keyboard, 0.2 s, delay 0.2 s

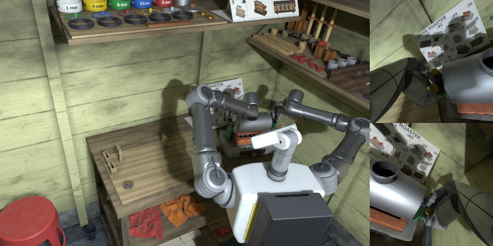R 616 974 1482, 1 100 -1, -11 1 99, 26, tips 15 28 134, 26 69 136, 7 72 135, -11 46 60. L 343 973 1416, 1 100 0, 61 -1 -79, 26, tips 15 -29 134, 26 -72 136, 7 -70 135, -11 -46 61. Base. Camera 1202, 4 58 82, 100 -7 0

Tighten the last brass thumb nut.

R> q11 ring 0 0 3 L> d1 w1 q12 z3 ring 0 0 2
